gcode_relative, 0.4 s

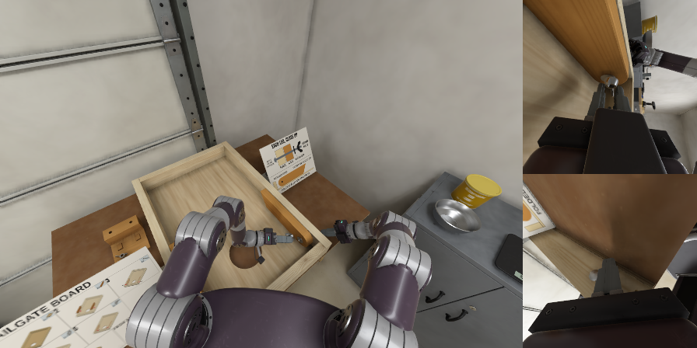R 493 -252 40, 19 74 -64, -53 -47 -71, 0. L 425 -77 74, 18 -95 -27, -33 -32 89, 20. Base. Camera 23 6 926, 68 7 -73, 9 -100 0

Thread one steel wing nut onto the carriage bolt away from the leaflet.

T1 G91 G1 X-0.2 Y0.9 Z-0.2
T2 G91 G1 X-0.3 Y0.8 Z-1.0 A0.0 B0.0 C0.0 S8.9
